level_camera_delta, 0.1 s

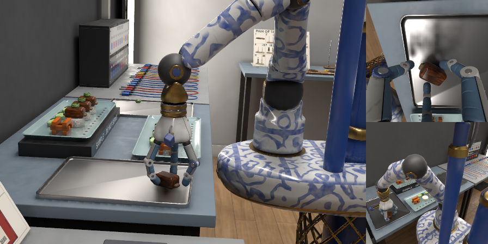R -7 418 1077, 2 100 -1, -83 2 56, 60, tips 0 -38 146, 33 19 147, -33 19 146. Base. Camera 450, 1 26 97, 100 -5 0

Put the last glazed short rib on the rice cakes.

R500500500500500500497t500502500i497499500m502499500 B500500500
